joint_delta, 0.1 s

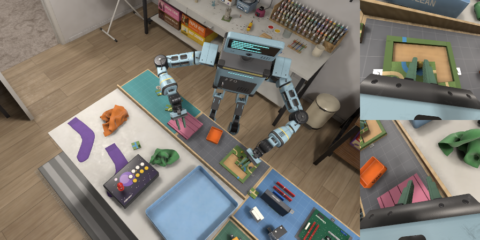R joints 69 76 -62 116 -105 41 -1, 497 -310 103, 50 42 -76, 65 -76 0, 33. L joints 82 40 -78 83 -106 32 -2, 637 151 34, 51 -54 -68, -67 -73 8, 15. Torso joints 442. Base. Camera 1467 -159 1624, -56 -10 -83, -25 97 5

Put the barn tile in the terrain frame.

R501501501502501501501500 L505498490517425508552485 T499 B500500500
